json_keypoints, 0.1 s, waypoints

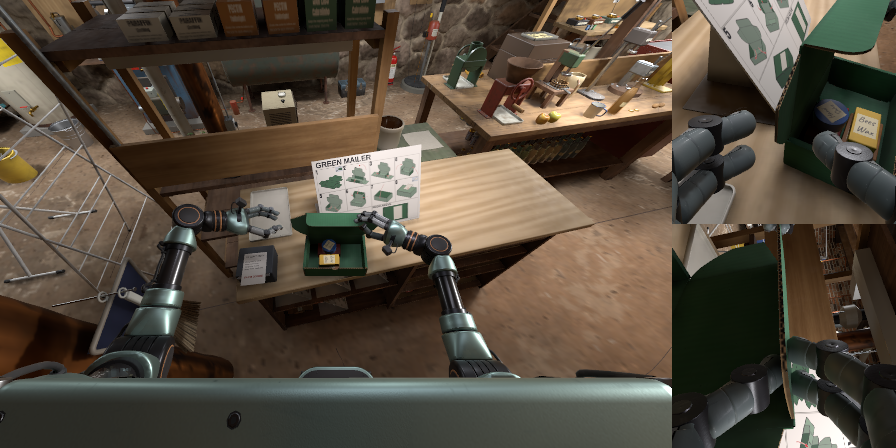R 557 -76 1055, 49 87 -6, 14 -1 99, 0, tips 0 -6 144, 12 8 146, -12 9 147. L 563 195 1048, 36 -81 -47, -91 -41 0, 34, tips 0 26 145, 12 -25 147, -12 -25 147. Base. Head 0 53. Camera 125 1 1619, 60 0 -80, 0 -100 0
{"right": {"points": [498.7, -180.0, 1062.8, 556.0, -75.5, 1045.3, 558.8, -75.6, 1065.1], "thumb": [0.0, -5.7, 144.4], "index": [11.5, 8.1, 146.1], "middle": [-11.5, 9.1, 146.9]}, "left": {"points": [520.5, 291.8, 1104.7, 538.8, 184.2, 1048.0, 588.0, 206.0, 1048.0], "thumb": [0.0, 26.1, 145.4], "index": [11.5, -24.8, 146.8], "middle": [-11.5, -25.0, 146.6]}, "base": [0.0, 0.0, 0.000], "head": [0.000, 0.926]}

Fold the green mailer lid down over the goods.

{"right": {"points": [500.9, -180.8, 1040.5, 560.4, -76.4, 1032.0, 559.9, -76.4, 1052.0], "thumb": [0.0, 10.7, 135.3], "index": [11.5, -10.3, 136.8], "middle": [-11.5, -10.0, 138.5]}, "left": {"points": [521.5, 291.8, 1104.7, 539.1, 184.3, 1047.5, 589.0, 206.1, 1047.8], "thumb": [0.0, 26.4, 145.4], "index": [11.5, -25.1, 146.9], "middle": [-11.5, -25.3, 147.0]}, "base": [0.3, -0.4, 0.000]}
